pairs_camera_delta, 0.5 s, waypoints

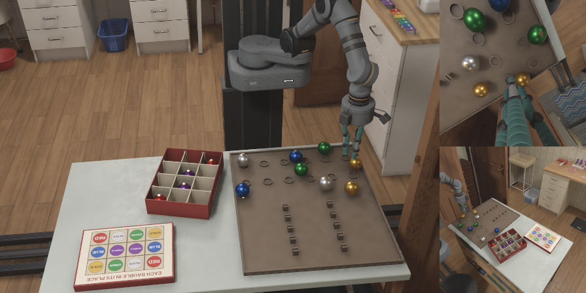R 434 17 1693, 5 79 61, -22 -59 78, 22. Base. Camera 1164, -4 -79 -61

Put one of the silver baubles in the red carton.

position x=-59 y=+27 z=-38 rotation rx=+0.3 ry=-0.2 rz=+0.2 | base forward=+0 left=+0 turn_left=+0.0
